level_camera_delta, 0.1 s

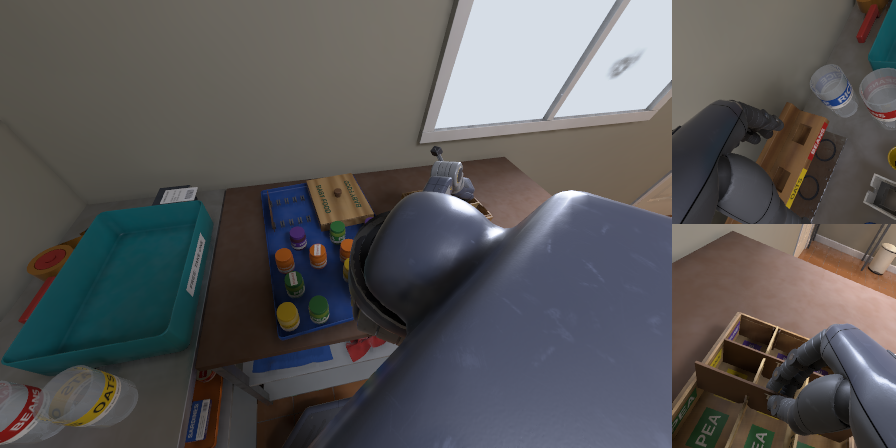R 403 571 662, -1 93 37, 97 -7 22, 0, tips 16 41 124, 24 53 125, 7 53 125, -10 43 56, -22 42 51. L -528 315 -151, 0 100 0, 90 0 -43, 96, tips 15 12 123, 21 -106 124, 4 -106 125, -13 -107 122, -28 -104 102. Base. Head -56 47. Camera 662, 0 73 68, 100 0 0

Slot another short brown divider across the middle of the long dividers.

R501515499500500500501t502518493i498491496m499492496r500500500l500500500 L500500500500500500500
